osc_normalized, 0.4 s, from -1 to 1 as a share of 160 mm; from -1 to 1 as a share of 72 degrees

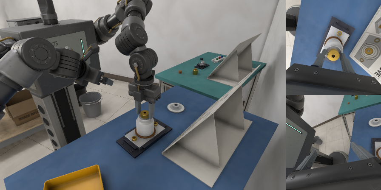R 352 -53 237, -31 77 -56, 95 20 -26, 110. L 552 -24 119, 0 0 -100, 100 -3 0, 46. Base. Camera 842 -474 510, -48 72 -50, 84 54 -3

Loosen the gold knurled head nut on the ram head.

[0.000, 0.000, 0.000, 0.000, 0.000, 0.000, -1.00, -0.001, 0.002, 0.002, 0.000, -0.004, -0.659, 0.17, 0.000, 0.000, 0.000]
